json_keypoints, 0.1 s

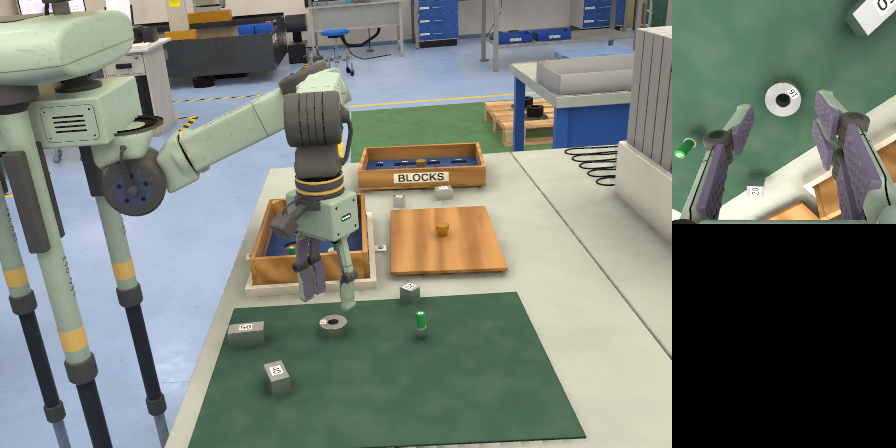R 589 -335 919, 0 1 -100, -77 64 1, 54. Base. Camera 654 -1160 1357, -5 92 -38, 100 3 -8
{"arm": {"points": [589.2, -335.7, 1038.9, 617.3, -358.7, 918.7, 560.7, -311.1, 919.1]}, "base": [0.0, 0.0, 0.000]}

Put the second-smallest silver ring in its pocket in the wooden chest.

{"arm": {"points": [588.7, -335.2, 1032.7, 617.2, -359.1, 912.8, 560.7, -311.5, 912.7]}, "base": [0.1, 0.0, 0.000]}
